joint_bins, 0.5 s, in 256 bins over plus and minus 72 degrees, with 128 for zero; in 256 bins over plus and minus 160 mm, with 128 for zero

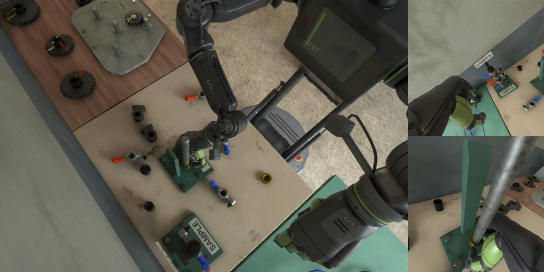R joints 87 15 -108 92 46 -84 151, 565 -43 22, 33 27 -91, 57 -82 -4, 27, tips 17 18 106, 17 76 108, 6 44 74, -10 41 65, -21 39 59. L joints 101 45 -63 94 72 -98 43, 536 233 333, 0 0 -100, -100 0 0, 27, tips 15 -18 124, 15 -76 125, 6 -44 75, -10 -40 67, -21 -39 59. Torso joints 405. Camera 688 134 796, -27 -26 -93, -78 62 6

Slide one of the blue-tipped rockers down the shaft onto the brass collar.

134 142 129 147 128 126 125 102 127 120 136 127 139 139 128 128 128 128 128 129 128 128 128 119 129 127 137 126 136 129 73 128 128 128 128 128 128 128 128 128 128 128 128 128 128 128 128
